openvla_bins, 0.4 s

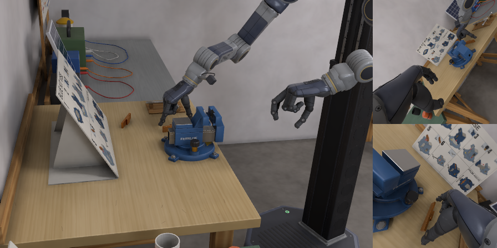R -38 -13 1578, -4 91 42, -91 14 -38, 70, tips 15 -13 123, 15 101 125, 6 44 74, -10 40 66, -22 39 60. L 278 -13 1250, -36 89 29, 93 38 -2, 48, tips 15 -16 124, 23 -79 125, 6 -78 125, -10 -41 66, -22 -39 59. Base. Camera 692, 4 -91 -42

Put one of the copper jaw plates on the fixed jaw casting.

127 137 133 128 128 128 187 128 128 128 128 128 128 128 128 128 128 128 128 128 128 128 128 128 128 128 128 128 128 128 128 128 128 128 128 128 128 128 128 128 128 128 128 128 128 128 128
